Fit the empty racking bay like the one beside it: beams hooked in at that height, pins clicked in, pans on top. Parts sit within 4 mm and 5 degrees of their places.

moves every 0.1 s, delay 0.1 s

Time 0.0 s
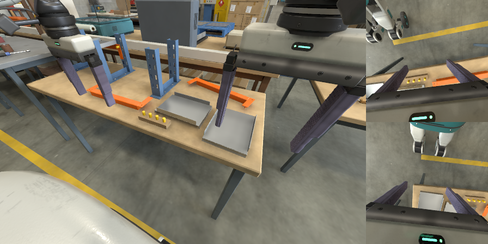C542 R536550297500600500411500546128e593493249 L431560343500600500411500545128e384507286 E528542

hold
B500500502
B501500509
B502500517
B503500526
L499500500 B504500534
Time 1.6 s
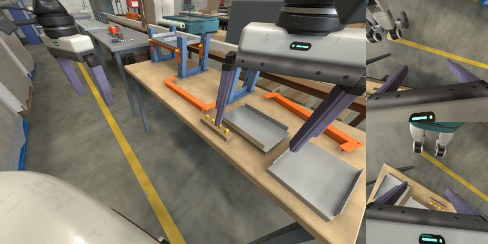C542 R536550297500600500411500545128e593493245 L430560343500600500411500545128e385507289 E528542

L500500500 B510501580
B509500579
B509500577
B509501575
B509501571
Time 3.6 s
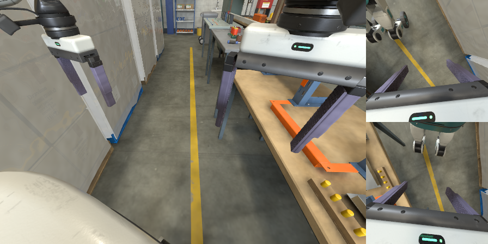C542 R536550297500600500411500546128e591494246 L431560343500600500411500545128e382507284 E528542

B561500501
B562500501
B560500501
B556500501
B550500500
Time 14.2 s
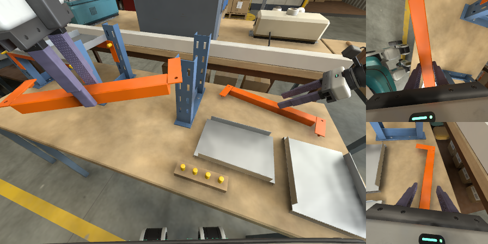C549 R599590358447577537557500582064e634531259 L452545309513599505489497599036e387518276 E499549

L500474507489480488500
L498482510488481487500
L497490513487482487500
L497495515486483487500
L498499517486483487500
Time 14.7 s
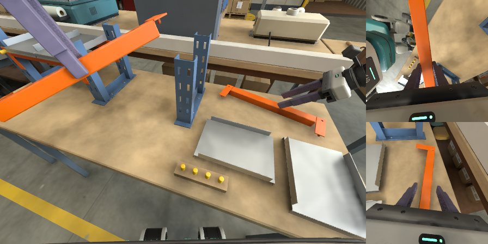C549 R599589358447577537557500582064e634531259 L451535314538592491456526586036e387517275 E499549

L498500518486483486500
L498499518486483486500
L500497519487483486500e496508498
L503495519488483487500e495507495
L504493518488482487500
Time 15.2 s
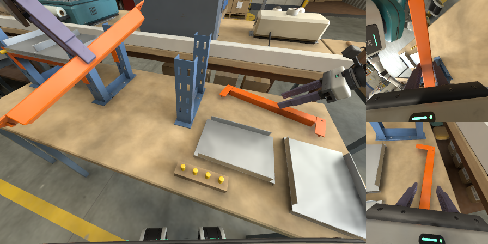C549 R599590358447577537557500582064e634531259 L451535324565575485444560557036e385523274 E499549

L506491518489480487500
L509489518490480487500
L511486516491480488500
L513483516491479489500
L516480515493478489500
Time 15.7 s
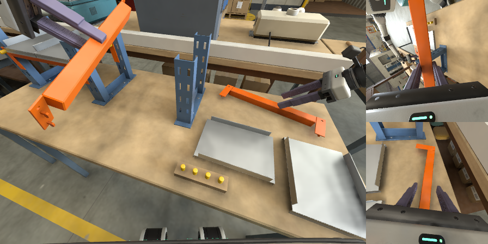C549 R599590358447577537557500582064e634531259 L455530335584555502446582520036e381528270 E499549

L518478514494477490500
L520476514495476491500e491495486
L522475514496476492500e494490489
L522475514497477492500e496488491
L521476517498477492500
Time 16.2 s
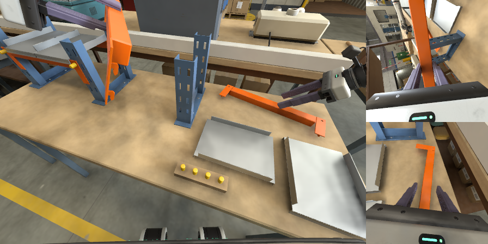C549 R599590358447577537557500582064e634531259 L466518343583542537460591487036e376527263 E499549

L519479521499476491500
L517483525501477490500
L513490531503479490500
L509496536505481490500
L505504540508484490500
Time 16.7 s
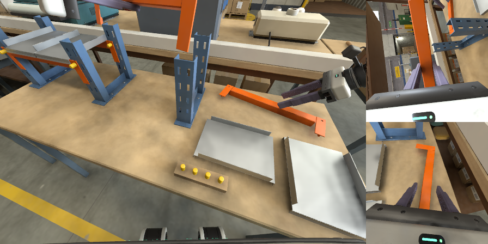C549 R599589358447577537557500582064e634531259 L475511358565528571486596474036e378519264 E499549

L501510542511487491500
L497519543512489493500e512535523
L494526541512489494500
L491534536510489496500
L490541526508490499500e516563510
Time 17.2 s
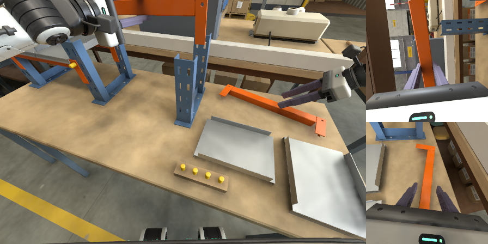C549 R599589358447577537557500582064e634531259 L473521381548505588505600492036e384532274 E499549

R500500499 L488547518506491502500e516566502
L486551512503491503500e516563494
L488548512502492504500e519556492
L493545517502494503500e522544495
L499535521501496502500e522527501
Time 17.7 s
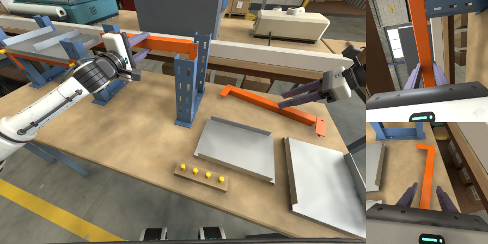C549 R599589358447577537557500582064e634531259 L467548391533500594501600499036e393565275 E499549

L505517523e520510509
L507502518
L504497509
hold
hold
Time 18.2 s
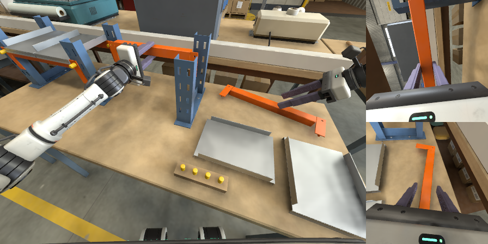C549 R599590358447577537557500582064e634531259 L468556400531501595500600499036e401572278 E499549

hold
L500497499501500500500
L500497500
L502498504
L504497509502500500500
L504497510
L503498510
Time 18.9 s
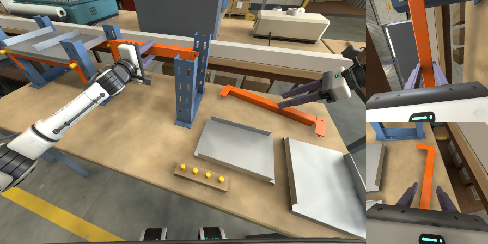C549 R599590358447577537557500582064e634531259 L469556402531500595500600500036e403572279 E499549

L503498509
L504498508
L502499505
L501501501
L500503500
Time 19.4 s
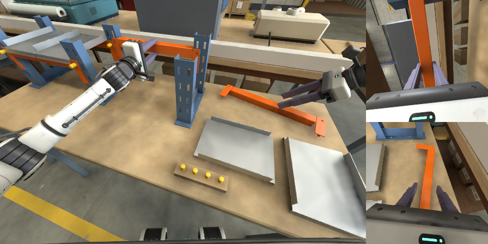C549 R599590358447577537557500582064e634531259 L470556406531500595500600500036e407571282 E499549

L500505500
L500505500
L500504499
L500502499
hold
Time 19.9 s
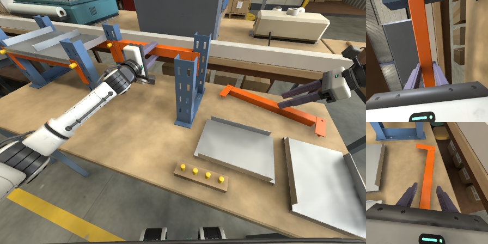C549 R599590358447577537557500582064e634531259 L470559406531499595500600501036e408574281 E499549

L500499500
hold
R499500500 L500500500500500500523
R496506503
R491513507
R489516508500501500500
R490515508
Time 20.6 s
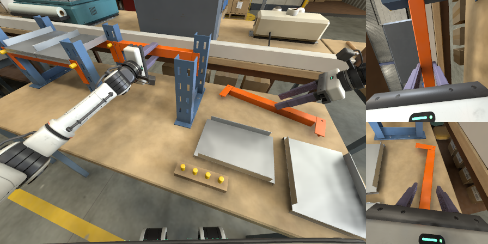C549 R597593360447577537557500582064e633532261 L470559406531499595500600501036e408574281 E499549

R491513507501500500500
R492512506501500500460
R495507503500500500460
R499502501500500500460
hold
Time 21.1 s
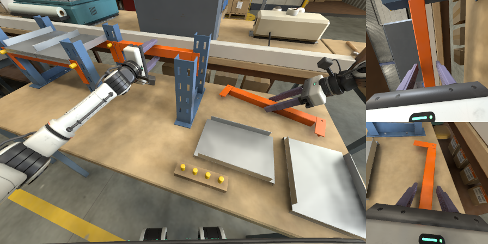C549 R592599363448577537558500582064e631533264 L470559406531499595500600501059e408574281 E499549

R500499500500500500460
R500500500500500500490
R500500500500500500490 L500500498
R500500500500500500490 L496500487e488500493
L490500473501501501500
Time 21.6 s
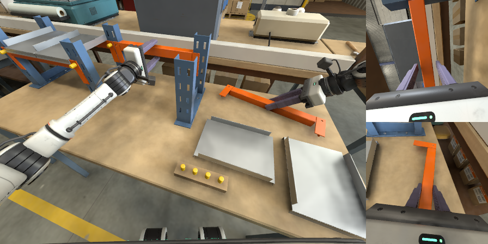C548 R592599363447576537558500582036e631533264 L470559405531499595500600501059e408574281 E499549

L483500459504505503500
L479500449509511506500
L476501444512515509500
L477502442513517511500
L478502441514518512500
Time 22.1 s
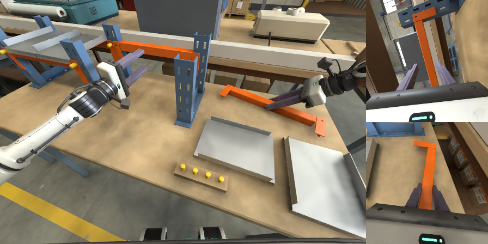C548 R592599363447576538558500582036e631533264 L460560380547491588490598515059e388576262 E499549

L478503441514518512500
L478504440513518513500e477488452
L478505439513519514500e480482457
L478506439513519514500e482476461
L478506439513518514500e485472467
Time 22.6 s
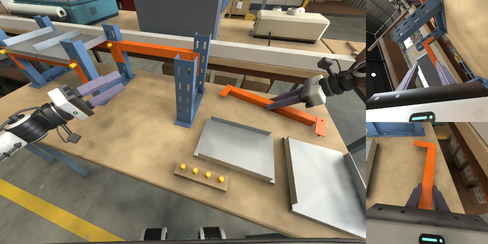C548 R592599363447576537558500582036e631533264 L448562346576489564476587543059e373569234 E499549

L479507443512516513500e486466472
L481506448512514511500e490470477
L481505450512514509500e498492475
L479506447512514510500e504507470
L476508445512513510500e507512468
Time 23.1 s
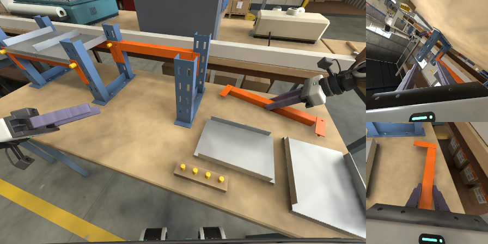C549 R592599363447576538558500582036e631533264 L438566316592497539474569567059e367555218 E499549

Re499497500 L475509443512512510500
L476509446512512509500
L481507457510510506500
L486505470507507504500
L493503485
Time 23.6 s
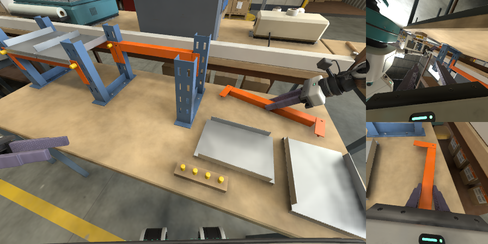C548 R592600363447576538558500582036e631533264 L427570290598506521479550584059e373561202 E499549

L498501496
hold
hold
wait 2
Re501504499
R500499500
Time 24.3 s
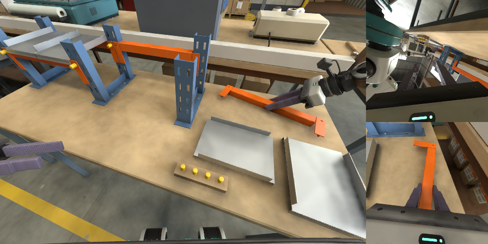C548 R592600363447576538558500582036e631533264 L426571287598507519480548585059e373562201 E499549

R500489499e502502498
R498473499
R492456498502500501500
R486447494504500503500 L499500499
R481446490505500504500
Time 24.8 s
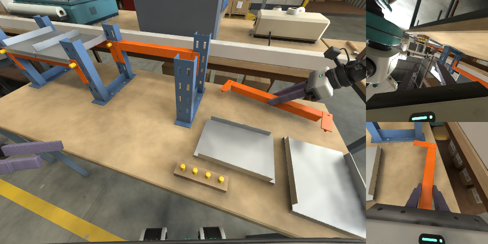C549 R591589362448577538558499582036e632532262 L426570287598507519480548585059e373562200 E499549

R477448488506499504500
R474450487507499504500
R474450487507499504500
R472451488508499504500
R469454489509500503500
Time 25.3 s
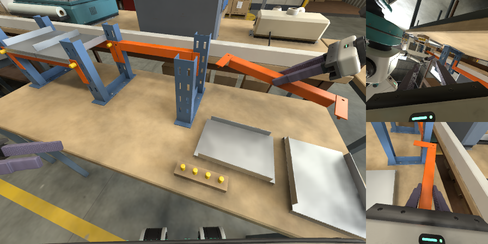C549 R579562356443569546558494581036e636529254 L426570287598507519480548585059e373562200 E499549

R466457490510500501500
R463459492511501499500e500490497
R458464494513501496500
R455468496514502494500
R453475498515503493500
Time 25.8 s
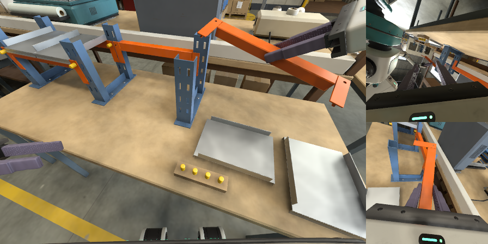C549 R559539351446559560559476577036e636524252 L426571287598507519480548585059e373562200 E499549

R452479500516503492500
R450482500517502490500
R449484500516502489500e475472533
R448485499516500489500e468470535
R448487498515498488500e463473535
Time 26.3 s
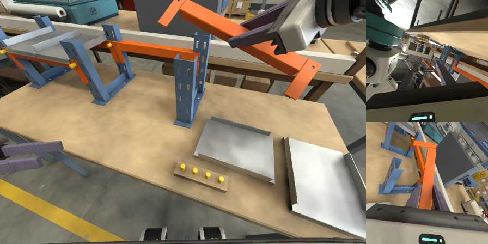C549 R532529350460546579557445561036e626512267 L426570287598507519480548585059e373562200 E499549

R448489496514496487500e458475533
R448491495514495486500e455475529
R447492493513493485500e453477525
R446496491511492484500e452479520
R447499491512492485500e449483517
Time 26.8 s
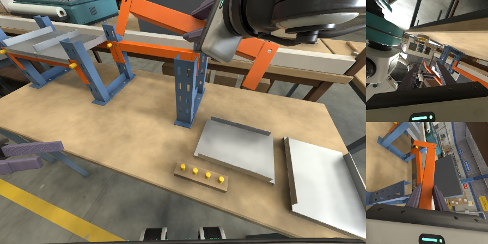C549 R502524348464534587534418546036e601498284 L426571287598507519480549585059e373562200 E499549

R447502492513494486500e446487515
R449508493514496488500e440492514
R450513493516498490500e435498512
R454519494517501493500e430506510
R456524495517503495500e426511504
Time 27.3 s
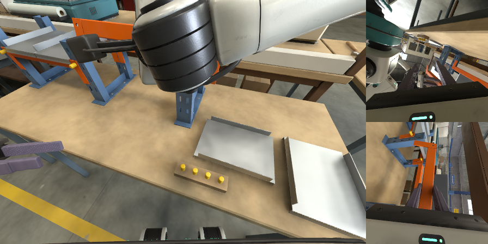C549 R473528343464520591508403524036e568491292 L426571287598507519480548585059e373562200 E499549

R458527499515501496500e434516500
R461528504512497496500e450521499
R475523513507495497500e476518502
R492513522502496498500
R502504519499498499500
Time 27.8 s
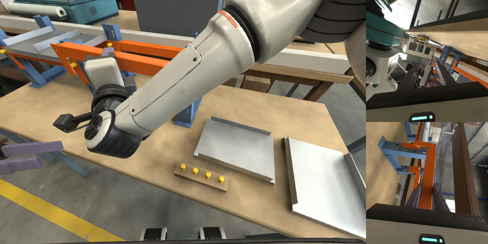C549 R452542344464499593501400500036e537500292 L426570287598507519480548585059e373562200 E499549

R504500509
hold
hold
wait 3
R500498500
hold
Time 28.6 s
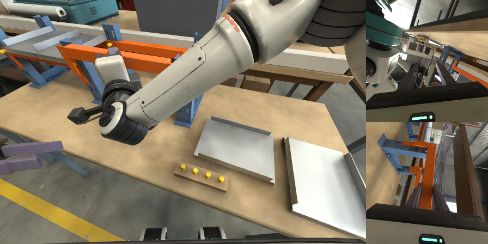C549 R452543349462501593500400501036e540501294 L426570287598507519480548585059e373562200 E499549

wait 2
R500501500 L500503500
R500509500e500509500 L500510500e500510500
R500517500e500518500 L500518500e500519500
R500521499e500522500 L500522500e500522499
R500520499502500501500e500521500 L500521499e500521500
